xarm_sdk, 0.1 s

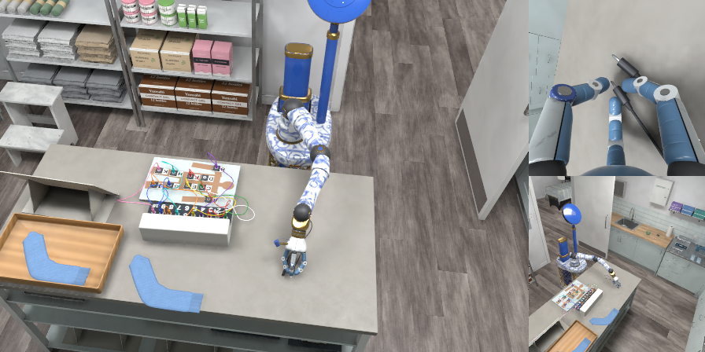R 860 69 17, 71 -7 -70, -70 9 -71, 21, tips 0 -20 147, 14 8 146, -18 7 146. Base. Camera 1854 45 1796, -64 -6 -76, -12 99 1
arm.set_servo_cartesian([860.5, 69.1, 17.4, -134.7, 0.7, -96.7])
arm.set_gripper_position(125)
arm.move_thumb(0.0, -19.6, 146.7)
arm.move_index(14.4, 7.6, 145.6)
arm.move_middle(-18.0, 7.5, 146.2)
base.move(0.0, 0.0, 0.0)

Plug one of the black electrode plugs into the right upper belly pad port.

arm.set_servo_cartesian([859.8, 69.9, 9.0, -135.3, 0.6, -98.7])
arm.set_gripper_position(120)
arm.move_thumb(0.0, -15.6, 146.7)
arm.move_index(13.6, 9.9, 147.6)
arm.move_middle(-14.2, 10.4, 147.6)
base.move(0.0, 0.1, 0.0)
